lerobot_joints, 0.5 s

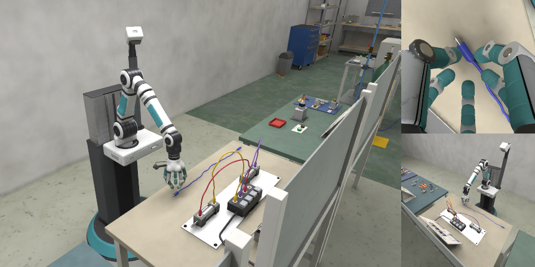R joints 5 12 119 -7 41 -97, 536 -61 61, 14 -9 -99, -12 99 -11, 36, tips 0 -26 146, 25 -8 147, 15 21 146, -15 21 147, -24 -8 147. Torso joints 558. Base. Camera 1399 -951 1009, -55 69 -46, 77 64 3
{"j1.pos": 5.0, "j2.pos": 11.8, "j3.pos": 118.9, "j4.pos": -6.9, "j5.pos": 40.9, "j6.pos": -97.4, "grip.pos": 23, "thumb_x.pos": 0.0, "thumb_y.pos": -26.0, "thumb_z.pos": 146.4, "index_x.pos": 24.6, "index_y.pos": -7.7, "index_z.pos": 146.6, "middle_x.pos": 15.0, "middle_y.pos": 20.9, "middle_z.pos": 146.5, "ring_x.pos": -15.4, "ring_y.pos": 21.3, "ring_z.pos": 146.7, "little_x.pos": -24.4, "little_y.pos": -8.0, "little_z.pos": 147.1, "t1.pos": 558.4, "forward.pos": 0.0, "left.pos": 0.0, "turn_left.pos": 0.0}

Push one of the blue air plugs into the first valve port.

{"j1.pos": 5.5, "j2.pos": 21.3, "j3.pos": 111.8, "j4.pos": -5.7, "j5.pos": 46.3, "j6.pos": -97.1, "grip.pos": 23, "thumb_x.pos": 0.0, "thumb_y.pos": -26.4, "thumb_z.pos": 146.1, "index_x.pos": 23.9, "index_y.pos": -7.7, "index_z.pos": 146.2, "middle_x.pos": 15.0, "middle_y.pos": 21.0, "middle_z.pos": 146.4, "ring_x.pos": -15.8, "ring_y.pos": 20.9, "ring_z.pos": 146.3, "little_x.pos": -24.5, "little_y.pos": -8.1, "little_z.pos": 147.0, "t1.pos": 558.4, "forward.pos": 0.1, "left.pos": 0.0, "turn_left.pos": 0.0}
